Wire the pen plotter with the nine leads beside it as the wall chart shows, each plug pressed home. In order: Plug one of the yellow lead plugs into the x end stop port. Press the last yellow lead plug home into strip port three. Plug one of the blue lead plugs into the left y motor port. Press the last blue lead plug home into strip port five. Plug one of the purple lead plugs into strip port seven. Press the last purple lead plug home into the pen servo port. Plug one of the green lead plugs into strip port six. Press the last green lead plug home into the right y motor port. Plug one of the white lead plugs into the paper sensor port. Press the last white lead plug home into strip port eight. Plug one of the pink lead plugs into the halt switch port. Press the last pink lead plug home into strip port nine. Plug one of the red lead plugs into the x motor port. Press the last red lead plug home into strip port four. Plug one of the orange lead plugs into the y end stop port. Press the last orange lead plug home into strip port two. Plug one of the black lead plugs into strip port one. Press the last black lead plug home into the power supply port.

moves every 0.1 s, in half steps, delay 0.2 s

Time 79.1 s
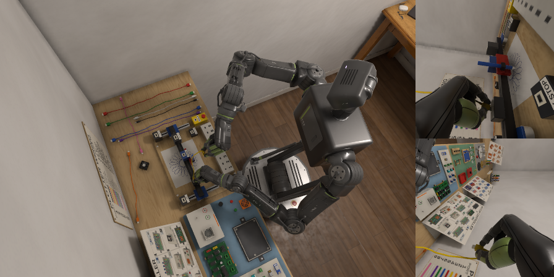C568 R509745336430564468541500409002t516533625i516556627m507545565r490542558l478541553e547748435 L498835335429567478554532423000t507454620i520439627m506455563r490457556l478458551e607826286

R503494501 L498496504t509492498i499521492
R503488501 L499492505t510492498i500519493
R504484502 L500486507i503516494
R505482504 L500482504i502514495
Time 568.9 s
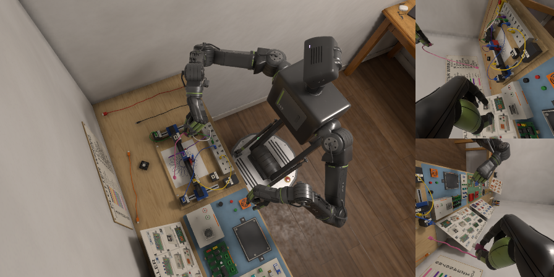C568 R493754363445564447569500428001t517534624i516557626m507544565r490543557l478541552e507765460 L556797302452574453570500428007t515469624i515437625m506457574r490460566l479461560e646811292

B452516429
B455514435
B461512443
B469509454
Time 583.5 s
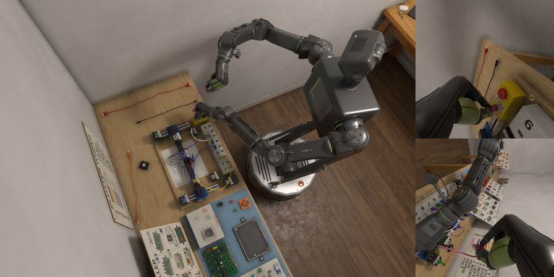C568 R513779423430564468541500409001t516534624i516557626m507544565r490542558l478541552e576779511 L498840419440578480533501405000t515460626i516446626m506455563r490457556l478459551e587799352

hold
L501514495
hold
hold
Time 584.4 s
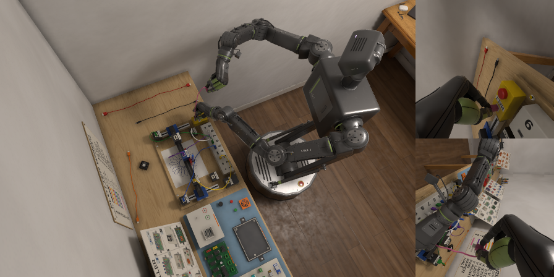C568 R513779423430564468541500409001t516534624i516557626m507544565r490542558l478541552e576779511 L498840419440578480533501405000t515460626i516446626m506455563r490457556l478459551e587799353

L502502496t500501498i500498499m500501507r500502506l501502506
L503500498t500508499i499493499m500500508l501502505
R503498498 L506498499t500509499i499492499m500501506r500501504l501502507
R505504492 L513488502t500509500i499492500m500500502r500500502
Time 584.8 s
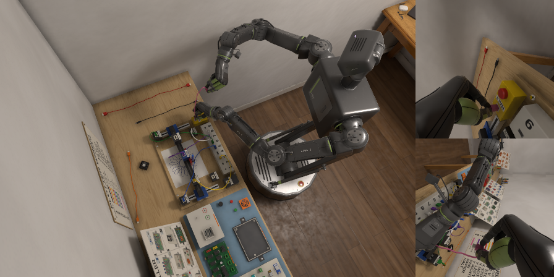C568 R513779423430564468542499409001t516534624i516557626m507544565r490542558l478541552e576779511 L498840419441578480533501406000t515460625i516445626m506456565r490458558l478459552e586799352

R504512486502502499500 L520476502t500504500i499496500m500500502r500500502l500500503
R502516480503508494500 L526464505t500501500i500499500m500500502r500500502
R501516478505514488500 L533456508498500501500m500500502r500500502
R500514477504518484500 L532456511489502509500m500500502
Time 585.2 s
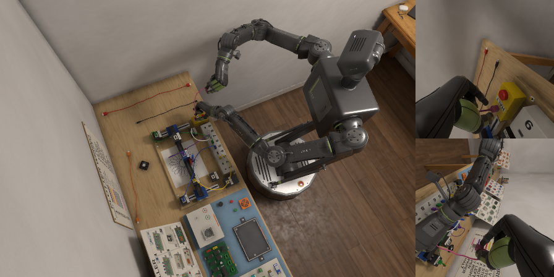C568 R513780422430565469541500409001t516534624i516557626m507544565r490542558l478541552e576780510 L500838420441578480533500406007t515469624i515437625m506456571r490459563l479461559e587799351

R500516477507520480500 L529462511480506517500t500505500i499495500r500501501
R500518477507522477500 L528468509470508524500r500501501
R500518477508526474500 L526472508466508529500
R499518475508528474500 L526476505462510534500i500498500e491482508
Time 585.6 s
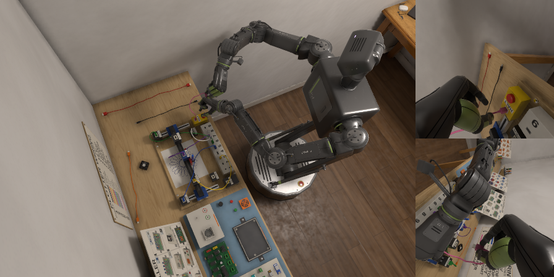C568 R512785418435574480529499404001t516534624i516557626m507544565r490542558l478541552e573778506 L506829422436573475531495405008t515470624i515437625m506456574r490459565l479461559e586797349

R497516476508528474500 L527480503459510533500r500500501
R497518476508526474500 L527484498458510534500
R497518476509526476500 L527486495459510536500
R498518478508524479500 L528492488459510536500
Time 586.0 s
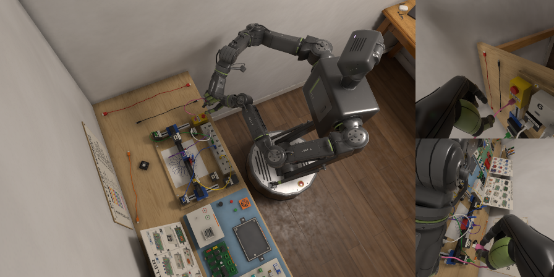C568 R512789414448586496510501401001t516534624i516557626m507544565r490542558l478541552e568775498 L510824423420547463528476407014t515474624i515433625m506456574r490460566l479461559e585794349

R499518479507520480500 L528494484458510534500
R499518479504516484500 L530496480458510534500
R499516479505514488500 L531498477460510535500
R501516483503508494500 L531502475460510535500
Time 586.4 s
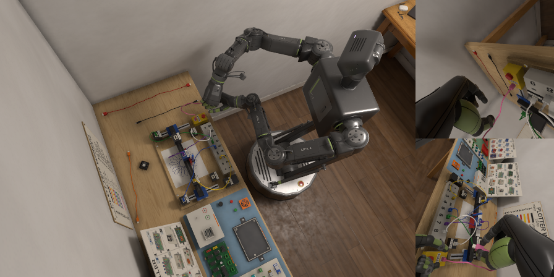C568 R512794410464593509493507400001t516534624i516557626m507544565r490542558l478541552e565773489 L515821421409512461530455416015t515474624i515433625m506456574r490460566l479461559e585793348

R501514486 L531502470459510536500
R502508492 L530502468459510536500e500492481
R502500496 L529502467458508534500e500488481
L520496467459508533500e503494477
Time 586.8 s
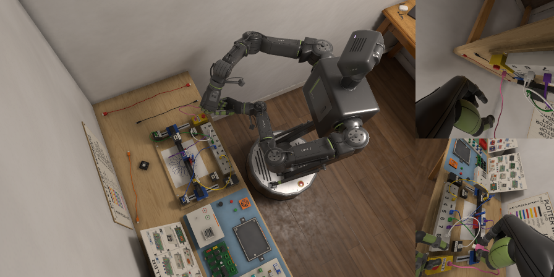C568 R511798407471595513487510401001t516534624i516557626m507544565r490542558l478541552e564773485 L521819416408476470538441429015t515474624i515433625m506456574r490460566l479461559e585793344

L512492470462510534500e511510468
L504488472466508529500e518524464
L497482479469506525500e514512469
L485476483477506520500e502490480
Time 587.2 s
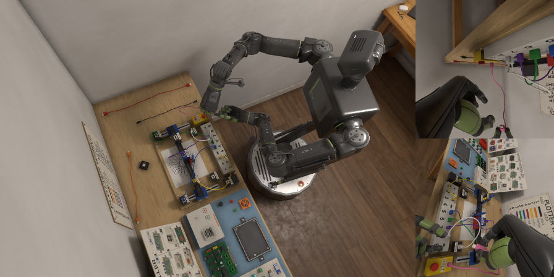C568 R511799407470595513487510401001t516534624i516557626m507544565r490542558l478541552e564774484 L526818410416447488550433446015t515474624i515433625m506456574r490460566l479461559e586793339

L480470489483504515500
L475470494491502508500
L477474497
L487484498
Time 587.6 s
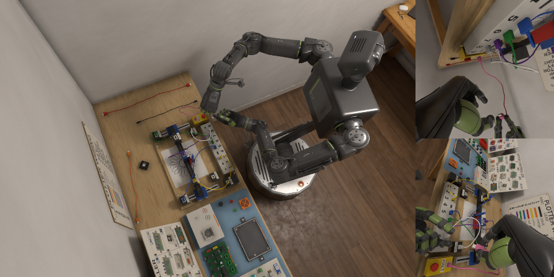C568 R511799406470595513487510401001t516534624i516557626m507544565r490542558l478541552e564774484 L523813407425434502559432456015t515474624i515433625m506456574r490460566l479461559e587792334

hold
hold
hold
L499494498501498502500t500498500i500501500
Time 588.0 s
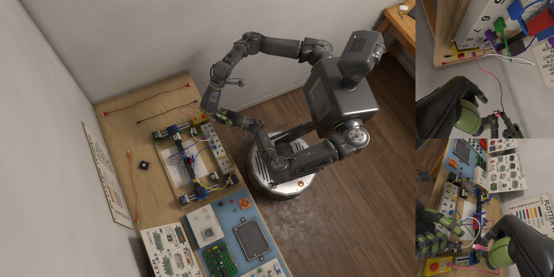C568 R511799406470595513487510401001t516534624i516557626m507544565r490542558l478541552e564774484 L520810407426433503559432457015t515474624i515433625m506456574r490460566l479461559e587790334

L493490500499496503500t501494499i501506499m500500498r500500498l500500499
L489488502496492505500t500499500i500501500m500501500r500501500l501500500
L489484502496490505500t501495499i501505499m500500499r500500499l500500499
L487482501496490505500t500501500i500499500m500500501r500500501l500500501
L484482500495490508500t500496499i500504499m500500499r500499499l500500499
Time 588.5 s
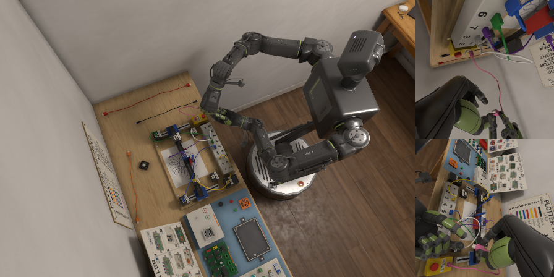C568 R511799406470595513487510401001t516534624i516557626m507544565r490542558l478541552e564774484 L518808407427432502562433459009t515470624i516436625m507456573r490460565l479461559e586789335

L482480501495488508500t500501501i499499501m500500501r500500501l500500501
L483482503495488508500t500499500i500501500r500500499l501500500
L485482502496490505500t500495499i500505499m500500498r500500498l501499498
L488486500496492505500t500499500i500501500m500500501r500500501l501500500
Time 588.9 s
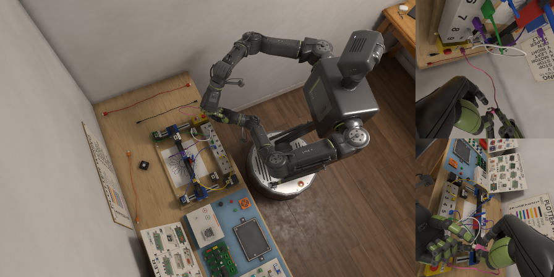C568 R511799406470595513487510401001t516534624i516557626m507544565r490542558l478541552e564774484 L515805407430429498568434467007t515469623i516438624m507457573r490459565l478461559e585789339

L492488498498492504500t500502501i500498501r500500501l500500501
L495490499498494504500
L497492499
hold
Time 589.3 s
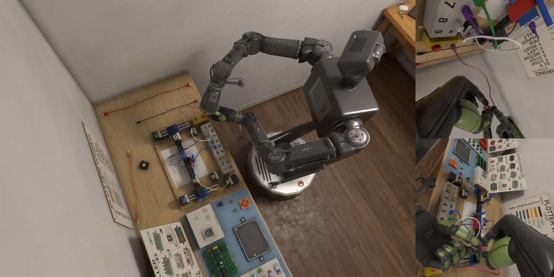C568 R511799406470595513487510401001t516534624i516557626m507544565r490542558l478541552e564774484 L512802407433426496572436474005t515468624i516438625m507457574r490460566l479461559e584789343

Li499500500
hold
hold
L506500499497502499500
L508502498494504501500
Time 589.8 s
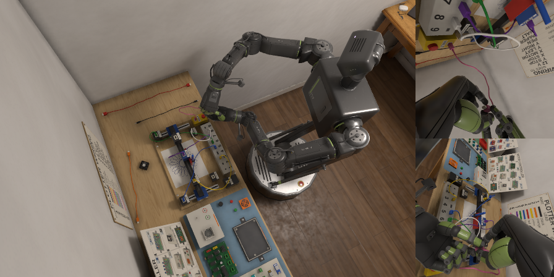C568 R511799406470595513487510401001t516534624i516557626m507544565r490542558l478541552e564774484 L511801408434425495573437475009t515470624i515436626m507457574r490460566l479461560e584789344

L510504497494504501500
L510504497493504500500e498490497
hold
hold
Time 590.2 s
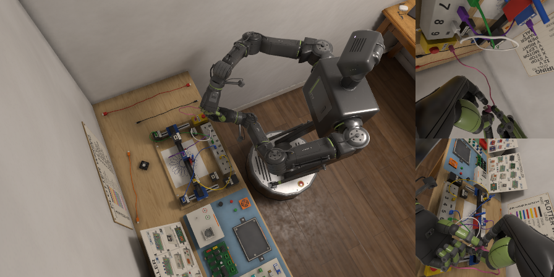C568 R511799406470595513487510401001t516534624i516557626m507544565r490542558l478541552e564774484 L512802408434425500573436475009t515470624i515436626m507457574r490460566l479461560e584789342

hold
Lt500495500i501506500
hold
Lt500495500i501506500
Lt500495500i501506500
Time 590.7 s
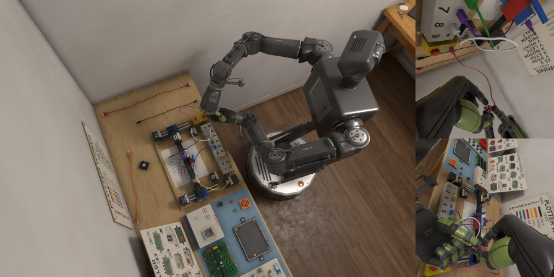C568 R511799406470595513487510401001t516534624i516557626m507544565r490542558l478541552e564773484 L512802407433425501572435476006t515468625i515438626m507457574r490460566l479461560e584787342

Lt500495500i500503500
Lt500497500i500501500
Lt500496499i501506498m500500499l500500499
Lt501492497i502511496m500500497r500500498l500500498
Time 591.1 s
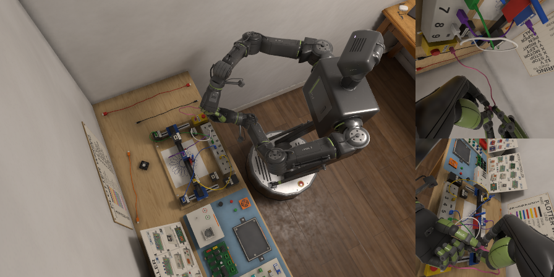C568 R511798406470595513487510401001t516534624i516557626m507544565r490542558l478541552e564773485 L512803407433425501572435476000t515464625i516442626m507457574r490460566l479461560e584787342

Lt501489496i502514495r500500497l501500497
Lm500500497
Lt501488496i502514495m500500497r500500497l501499497
Lm500500497r500500497
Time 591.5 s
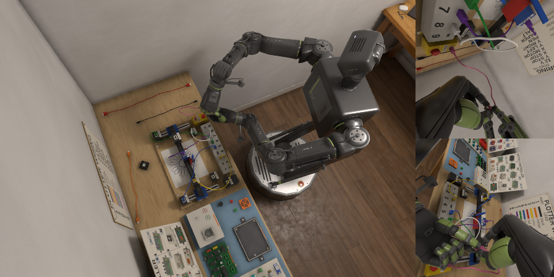C568 R511799406470595513487510401001t516534624i516557626m507544565r490542558l478541552e564773484 L512802408433425501572435476000t515463624i516443626m507456572r490460564l479461557e584787342

Lm500500497l500500498
Lm500500497r500500497l500500498
hold
Rt500503499i501495498 Lm500500497r500499497l500499498
Rt499500500i500499500
Rt500498500i500502500 Lm500500497r500499498l500499498
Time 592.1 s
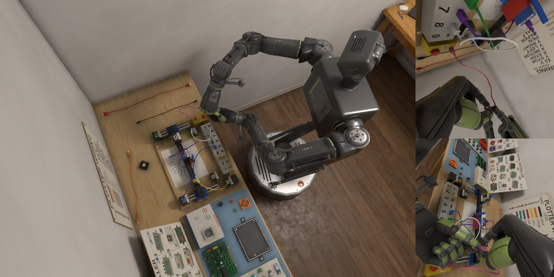C568 R511798406470595513487510401001t516534624i516557626m507544565r490542558l478541552e564773484 L512802407433425501572435476000t515463624i516443626m507456567r490460559l479460554e584787342

Rt500496500i499505500
Rt500495500i499508499m500500502r500500502l500500502
Ri499506499m500498504r500498503l500499504 Lm500499498r499499499l500499499
Rt499500500i500503500m500498504r501497504
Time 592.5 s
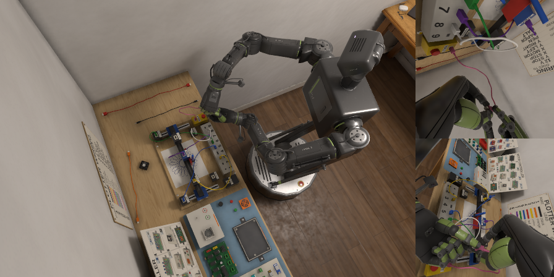C568 R511798406470595513487510401004t516532625i516559626m507544565r490542558l478541552e564773484 L512802408433425501572435476000t515463624i516444626m507456564r490459557l478459552e584787342

Rt499502500m499498504r500498504l500500503
R502498499501500497500i500499500m499500502r500499503l501499503
R502498499499502491500m500500502l501499503
R501498497499504487500m500500502r500500502
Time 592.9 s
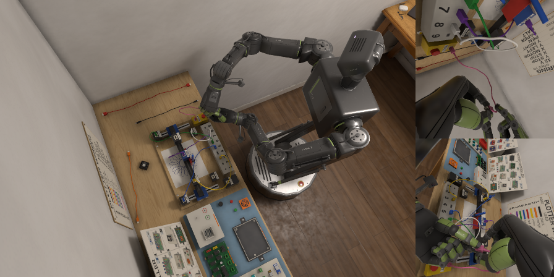C568 R511799406470595513487510401009t515529625i515564626m507542569r490539562l478540556e564773484 L512802408433425501572435476000t515463624i516444626m507455562r490458556l478458551e584787342

R499498498500506484500m500500502
R497496499501506478500r500501501
R497496499502508476500m500501501r500501501
R496498498501508474500m500501501
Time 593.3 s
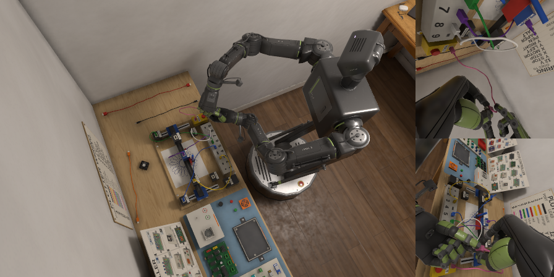C568 R511799407479597514486511402007t515531625i515563626m506542572r490539565l479539559e563773482 L512802407433425501572435476000t515463624i516444626m507455562r490458556l478458551e584787342

R495500499499508470500m500501501
R496498500499508470500m500501501
R498498501500508472500m500501501
R498498501502508476500
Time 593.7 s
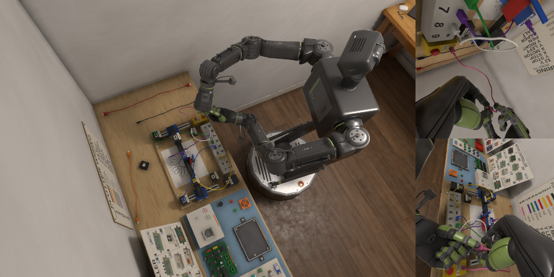C568 R510799407500599514483514403007t515531625i515563626m506543573r490540566l479539559e562770474 L512802407433425501572435476000t515463624i516444626m507455562r490458556l478458551e584787342

R500500500502506480500
R500500500500506484500
R500500500499504487500
R500498500499502491500
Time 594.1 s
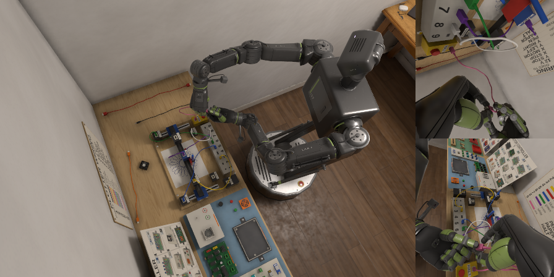C568 R510799407519597514480518404008t515531625i515563626m507543574r490540566l479539559e562767466 L512802407433425501572435476000t515463624i516444626m507455562r490458556l478458551e584787342

hold
R504498500502502499500
hold
hold
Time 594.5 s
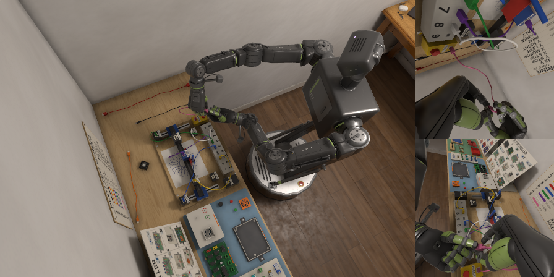C568 R509799407527595513480519404008t515531625i515563626m507543574r490540566l479539559e562765461 L512802407433425501572435476000t515463624i516444626m507455562r490458556l478458551e584787342

R505498501500496500500
R507498500499492498500t500506500i501495500
hold
Rt500506500i501494500
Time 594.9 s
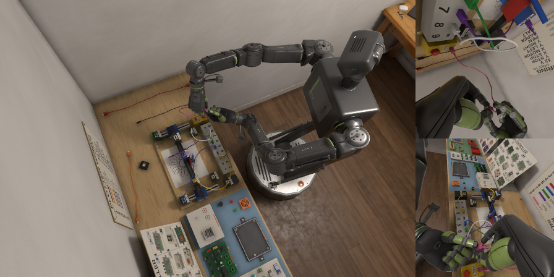C568 R510799407527595514480520404008t515531625i515563626m507543574r490540566l479539559e562765460 L512802407433425501572435476000t515463624i516444626m507455562r490458556l478458551e584787342

Ri500494500
Rt500505498i500496498
Rt501509497i501491497m500500498r500501498l500500499
Rt501514495i502487495m500500497r500500497l500500497
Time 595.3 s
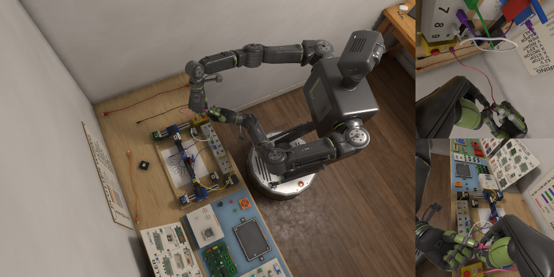C568 R510799407528595514483520403001t515535625i516559626m507543574r490540566l479539559e562765459 L512802407433425501572435476000t515463624i516444626m507455562r490458556l478458551e584787342

Rl501500497
Rt501514495i502487495m500500497r500500497
Rm500500497r500500497l501501498
Rm500500497l500500498 Li502512496r500499499
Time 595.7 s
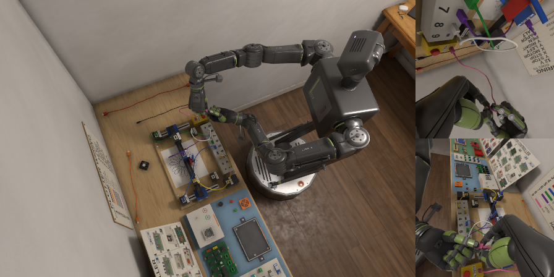C568 R510799407528595514483520403000t515536624i516558626m507544571r490540563l479540557e562765459 L512802407433425501572435476000t515464624i516444626m507455562r490458556l478458551e584787342

Rm500500497r500500497l500500498
Rm500500497l500500498
hold
Rm500500497r500501498l500501498
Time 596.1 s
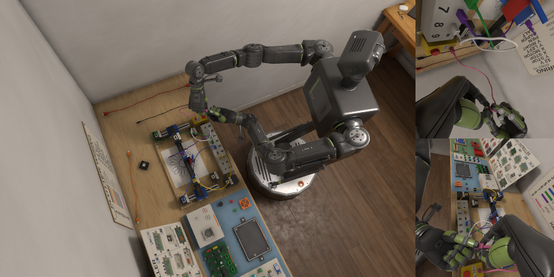C568 R510799407528595514483520403000t515536624i516558625m507544568r490540560l479540554e562765459 L512802407433425501572435476000t515463624i516444626m507455562r490457556l478458551e584787342

hold
R505498501
Rm500501498r499501498l500501499
hold
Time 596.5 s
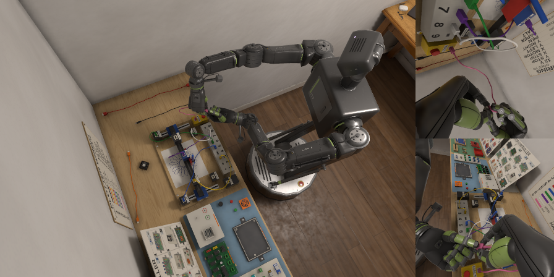C568 R510799407528595514483520404000t515536624i516558625m507544565r490541558l479541552e562765459 L512802407433425501572435476000t515463624i516443626m507455562r490457556l478458551e584787342

hold
Rr500502499 Lt501494498i501507498
Lt500501500i500501500
Lt500502500i500498500
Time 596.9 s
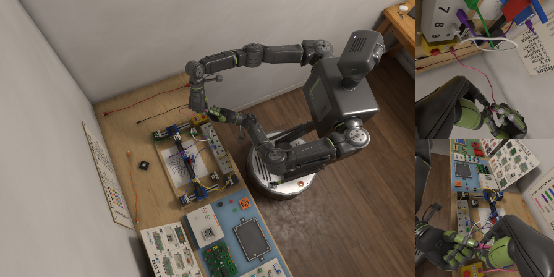C568 R510799407528595514483520403000t515537624i516558625m507545563r490542556l478542551e562765460 L512802407433425501572435476000t515463624i516443626m507455562r490457556l478458551e584787342

Lt500504500i499496500
Lt500506500i499493499m500500502r500501502l500501501
Lm500501507r500502506l501503503
Lt500503500m500501505r500501504l500501504
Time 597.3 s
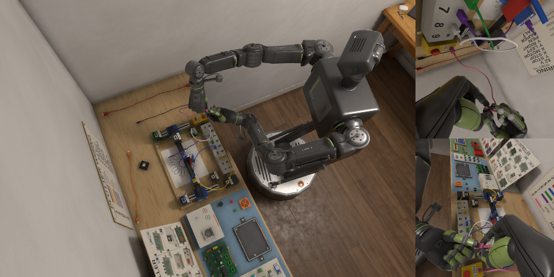C568 R510799407528595514483520404000t515537624i516558625m507545563r490543556l478542551e562765460 L512802407433425501572435476004t515467625i516441626m507455562r490457556l478458551e584787342

Li500499500m499501508r500502504l501502504
L508504498t500499500r500501505l501501506
L518514499i500501500m499500505
L530526499m500500502r500499503
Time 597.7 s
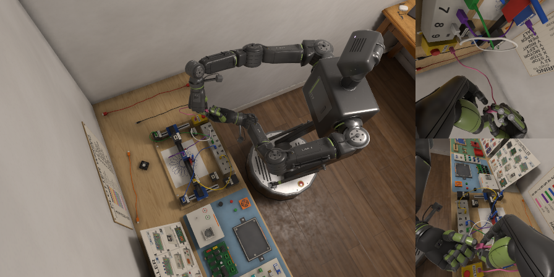C568 R510799407528595514483520404000t515537624i516558625m507545563r490543556l478542551e562765460 L512802407433425501572435476009t515470625i515435625m506457570r490460561l478460555e584787342

L537534497m500500502r500500502
L541530487504500500500
L538514470512498493500r500500501
R503502501 L529500462522496487500
